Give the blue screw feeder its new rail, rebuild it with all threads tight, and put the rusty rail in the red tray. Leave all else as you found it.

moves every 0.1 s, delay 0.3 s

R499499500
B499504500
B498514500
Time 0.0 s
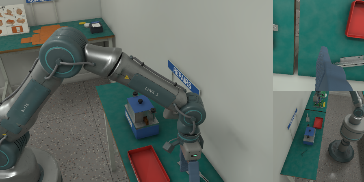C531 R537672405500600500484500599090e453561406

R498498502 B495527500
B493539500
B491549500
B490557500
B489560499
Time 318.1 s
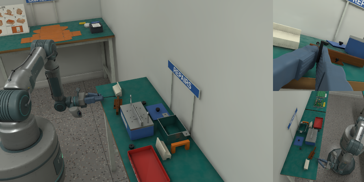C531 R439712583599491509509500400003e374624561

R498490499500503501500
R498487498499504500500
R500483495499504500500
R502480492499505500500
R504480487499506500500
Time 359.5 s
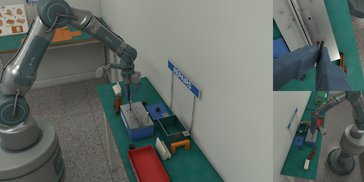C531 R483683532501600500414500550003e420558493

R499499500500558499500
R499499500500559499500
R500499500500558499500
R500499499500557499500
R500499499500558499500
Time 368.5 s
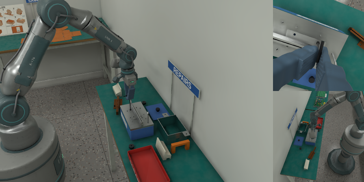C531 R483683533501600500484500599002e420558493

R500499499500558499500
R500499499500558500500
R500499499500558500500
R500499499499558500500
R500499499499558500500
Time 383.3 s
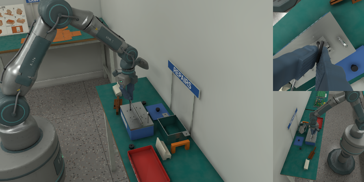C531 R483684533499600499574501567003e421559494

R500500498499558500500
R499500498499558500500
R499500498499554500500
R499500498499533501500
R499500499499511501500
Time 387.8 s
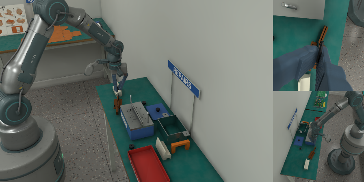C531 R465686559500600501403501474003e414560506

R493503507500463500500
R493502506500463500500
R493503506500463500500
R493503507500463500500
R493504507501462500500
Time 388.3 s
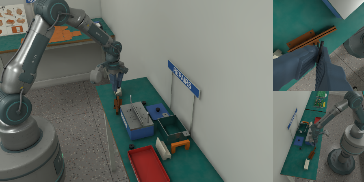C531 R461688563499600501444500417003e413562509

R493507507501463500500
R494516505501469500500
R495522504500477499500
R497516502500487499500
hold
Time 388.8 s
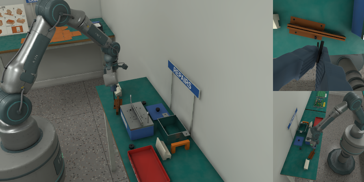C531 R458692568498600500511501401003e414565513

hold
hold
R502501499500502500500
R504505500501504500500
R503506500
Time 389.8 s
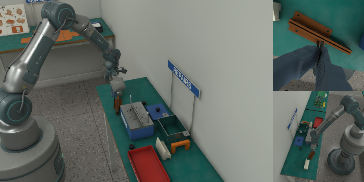C531 R459701569499600500524501403003e416569516

R499500498
R499500499
R499500499
R499500499
R499501499
hold
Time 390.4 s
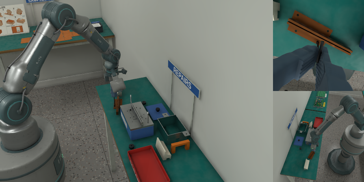C531 R459701569499600500524501403003e416569517

hold
R499499499
R498497499
hold
R499497499
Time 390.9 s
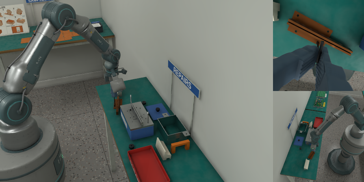C531 R459701569499600500524501403003e416569517

hold
R499499499
hold
R499500499
R500500499
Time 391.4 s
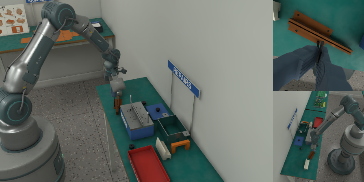C531 R458701569499600500524501403003e416569517

R500501499
hold
hold
R499498498
R499497498
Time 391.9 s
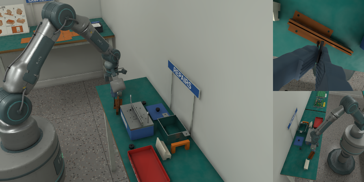C531 R459701569499600501524501403002e416569517

hold
R499497499
R499498499
hold
R499500499
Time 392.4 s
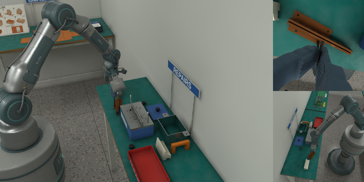C531 R458701569499600500524501403002e416569517

hold
R499500499
R499501499
hold
hold
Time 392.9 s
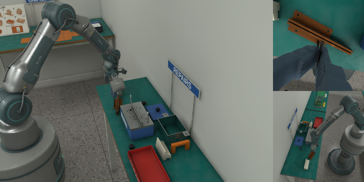C531 R458701569499600500524501403003e416569517

R499499498
R499497498
hold
R499497499
hold
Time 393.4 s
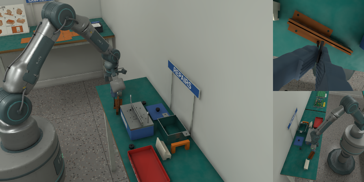C531 R458701569499600500524501403002e416569517

R499499499
hold
R499500499
R499500499
R499501499
hold
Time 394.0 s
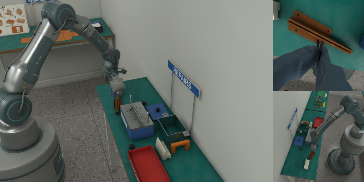C531 R458701569499600500524501403002e416569517

hold
hold
hold
R499500499
hold
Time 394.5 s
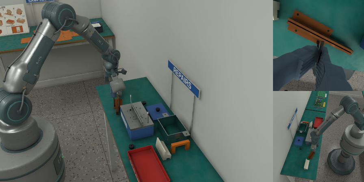C531 R458702569499600500524501403002e416569517

R499500499
hold
hold
R496500499500502494500
R492499498500504487500
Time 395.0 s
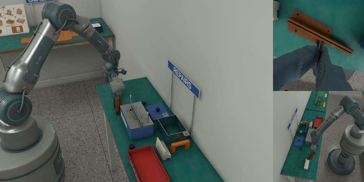C531 R458702569499600500524501403003e416569517

R490500498501505484500
R490501499501505484500
R490501499501505485500
R490502499501505485500
R490502498502505484500
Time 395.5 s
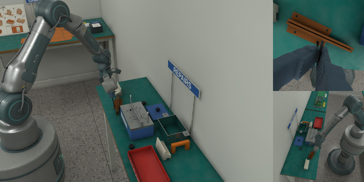C531 R455702569520598501517497401003e408565518

R490503498502505484500
R491504499502505485500
R492504499503505485500
R492504498503505485500
R493504499503504485500
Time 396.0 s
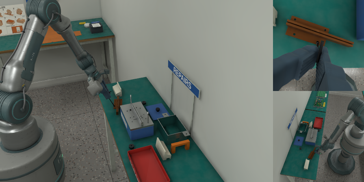C531 R449704569547588500507497400003e398565524

R496502499502503491500
R498500499501501497500
hold
hold
hold
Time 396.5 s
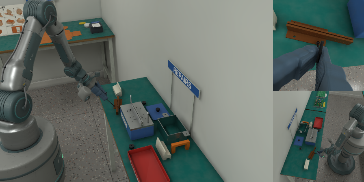C531 R446706569563577501501500400003e393569530

hold
R498501499500500495500
R496503499501500491500
R495504500500500489500
R495504500500500489500
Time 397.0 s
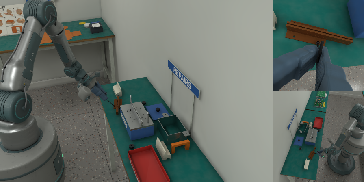C531 R446706569565576501501500400003e392570531

R495505499500500486500
R494507499500500483500
R493508500500500481500
R494508499501500482500
R496504499501500489500
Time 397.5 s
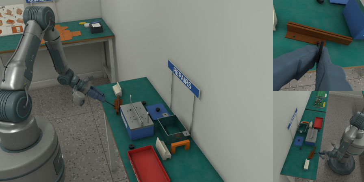C531 R443709569582557500500500400003e385581542

hold
hold
hold
R499499499
R499502499500500496500
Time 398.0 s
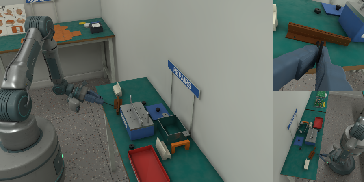C531 R442712569590543500500501400003e381591549

R498506499500500489500
R498508499500500485500
R500507499500499485500
R502504499500499490500
R503501499
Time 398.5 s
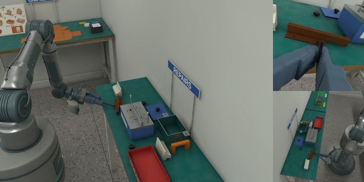C531 R441714569595530500500500400003e378601554

R503499499500500499500
R503499499
R502499499500500498500
R500498499500500496500
R498498499500500493500
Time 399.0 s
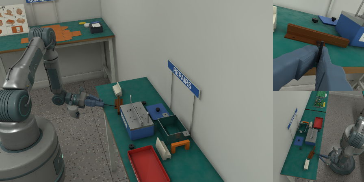C531 R443715569598521500500500400003e378607557

R498498500501500491500
R499498500501500490500
R499498499500500490500
R498498499500500491500
R498498499500500493500
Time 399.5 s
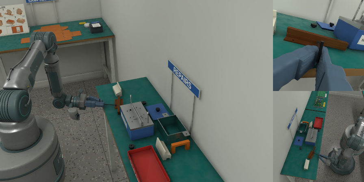C531 R442715569600507500500500400003e377615559

R498497499500500494500
R498497498500499494500
R497495499500499496500
R496492499500500498500
R496491499
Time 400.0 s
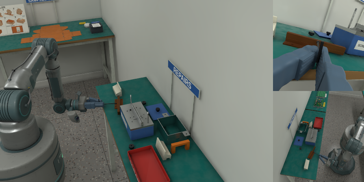C531 R442715569600495501501500400003e376623561

hold
hold
hold
R499496499500501501500
R499492499500501502500
R499488499500502501500
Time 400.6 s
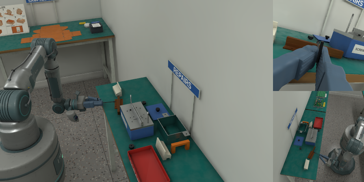C531 R441712569600494501500499400003e375622561

R499486497500503500500
R500483495500504500500
R502480492499504500500
R506480487499505500500
R508482483499506500500
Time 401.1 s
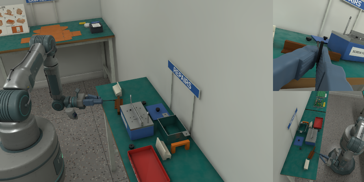C531 R440707569600496497497499400003e375615559

R511483480499506499500
R513485478498506499500
R515487476498507500500
R516489474498508500500
R517491473499508500500
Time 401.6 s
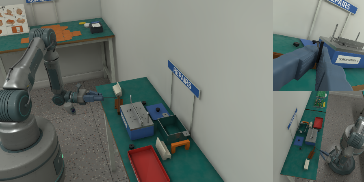C531 R445698561599495487487497401003e380606556

R518493473499507500500
R518495474498507500500
R518497474498507500500
R518498475499507500500
R518499476499506500500
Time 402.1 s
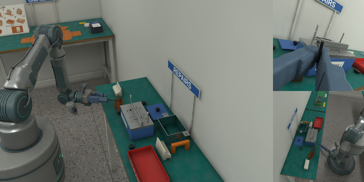C531 R455694547597496474474493404003e391602553

R517500477499506501500
R516501479499506501500
R514502481499505502500
R513503484500504503500
R510502487501504504500
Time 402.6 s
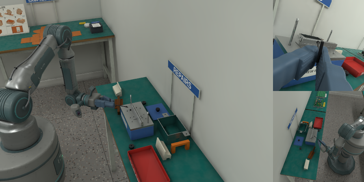C531 R466694533592496462461490408003e403602549

R508502490501503504500
R505502493501502504500
R503502497
R501500498501501501500
R499499499
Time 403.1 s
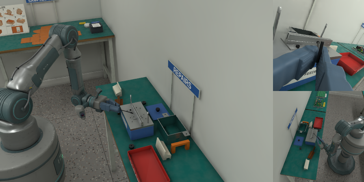C531 R471696527590502456457488411003e409600546

hold
R499499499
hold
hold
R499499499
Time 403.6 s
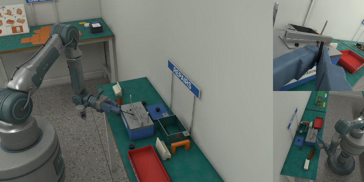C531 R472697527589504455456488411003e409600546

R499500499500500501500
R499500499501500502500
R500500499502500503500
R500499498502500505500
R500497498503500506500
R500493498505500510500
R501491498507500514500
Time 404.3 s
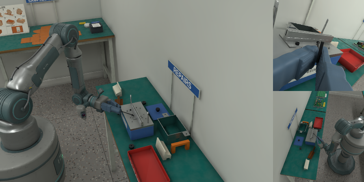C531 R472697527589509456457488411003e409598545

R502490497508500516500
R503489497508501516500
R504489497508501517500
R504490497508500517500
R504491497508500515500
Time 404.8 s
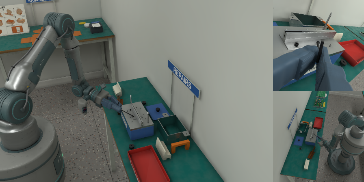C531 R473694526585532458459488409003e408578532

R503492497507500513500
R501493498505500509500
R500494499503500505500
R499495500502500504500
R499494500502500505500
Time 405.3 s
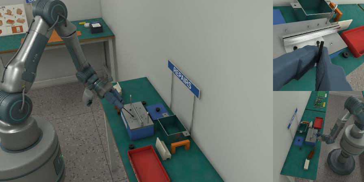C531 R475689525572560464462490408003e407563516

R500491498504501509500
R502489497506501512500
R503489497507500512500
R503492497506500510500
R502493497504500509500
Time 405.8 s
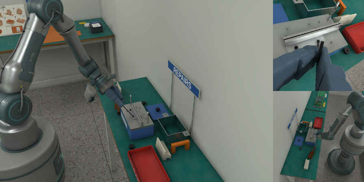C531 R475686525563571468463491408003e406557507

R502494498504500508500
R501495498503500505500
hold
hold
hold
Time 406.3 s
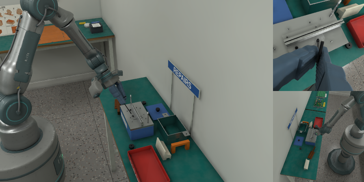C531 R477683524550583475465493407003e406552498

R501484497501508502500
R502470495503518505500
R503475495506527508500
R504488494508533509500
R505496495510535509500
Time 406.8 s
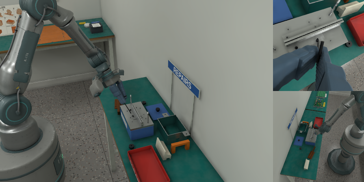C531 R478678523545585473457494410003e404551495

R505497495511536507500
R504497495512536505500
R505497496512535504500
R506498496513535502500
R507499496513536500500
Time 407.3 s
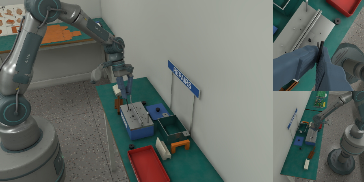C531 R481673521513595470412497452003e413554493

R507499497513536498500
R508502497513534497500
R507511497511529496500
R505519497508523496500
R502514499504512498500
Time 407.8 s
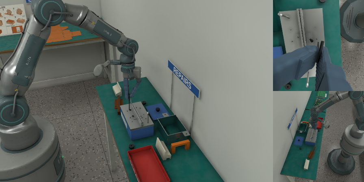C531 R485673520498600491402500518003e417554486

R500504499
R499498499500500499500
R499498499
R499499499500500500500
R500500498
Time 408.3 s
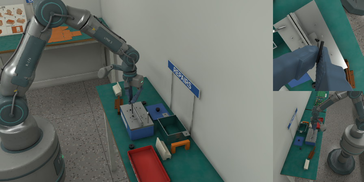C531 R487679519501600501411500545003e419554485

R504504493
R507508489501499500500
R505509491
R501508496
R499505499
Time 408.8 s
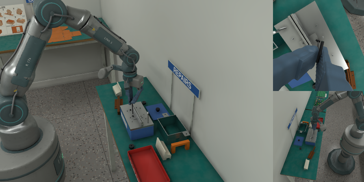C531 R488681517501600501411500545003e421556484

R499503499
R499501499
hold
hold
R499497499
